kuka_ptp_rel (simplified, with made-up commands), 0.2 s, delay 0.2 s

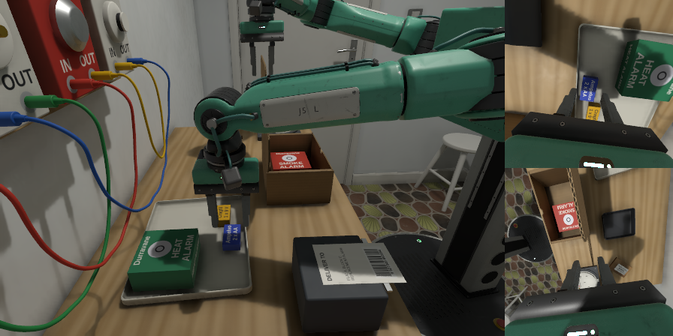R joints 107 29 -91 78 -74 95 -31, 674 -146 1104, 1 9 -100, 99 -16 0, 34. L joints 95 15 -112 39 108 -81 -78, 816 217 900, 1 1 -100, 99 -17 0, 48. Torso joints 580. Base. Camera 839 644 1245, -14 -86 -48, -98 18 -3

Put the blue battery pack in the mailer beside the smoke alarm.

R: PTP_REL {A1 0.05, A2 -0.08, A3 0.01, A4 -0.17, A5 0.04, A6 0.08, A7 -0.08}
L: PTP_REL {A1 -0.02, A2 -0.06, A3 0.05, A4 -0.12, A5 -0.01, A6 -0.06, A7 -0.04}
SET_torso({t1 -1.0})
